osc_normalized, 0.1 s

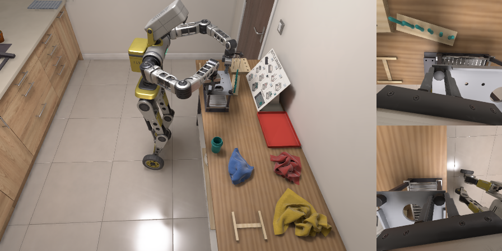R 429 -142 189, 0 0 -100, -93 -38 0, 27. L 529 108 189, 0 0 -100, -3 -100 0, 26. Base. Camera 437 -1365 1238, -8 65 -76, 99 15 3

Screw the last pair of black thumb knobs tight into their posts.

[0.000, 0.000, 0.000, 0.000, 0.000, 0.000, 1.00, -0.001, 0.002, 0.000, 0.000, 0.000, -0.007, 1.00, 0.000, 0.000, 0.000]
